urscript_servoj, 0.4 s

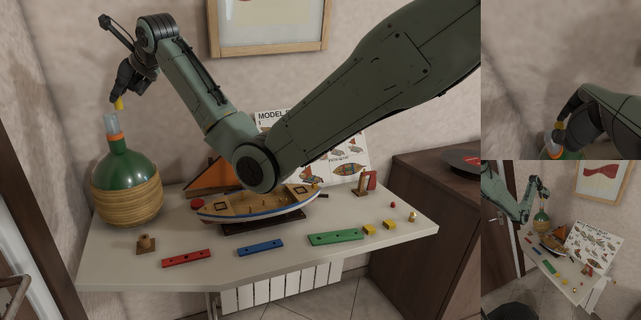R joints -33 38 98 -9 -81 64, 713 413 389, 24 64 -73, 94 -34 1, 7, tips 19 38 148, 21 74 150, 8 54 76, -14 51 68. Torso joints 758. Camera -116 338 569, 85 -27 -46, -32 -95 -3
servoj([-0.5711, 0.6579, 1.7097, -0.1520, -1.4214, 1.1231])
rq_move(240)
set_thumb([0.019, 0.038, 0.148])
set_index([0.021, 0.074, 0.150])
set_middle([0.008, 0.054, 0.076])
set_ring([-0.014, 0.051, 0.068])
set_torso([0.758])

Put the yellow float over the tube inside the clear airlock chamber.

servoj([-0.6022, 0.6905, 1.6143, -0.1805, -1.3613, 1.1576])
rq_move(255)
set_thumb([0.021, 0.048, 0.145])
set_index([0.022, 0.065, 0.147])
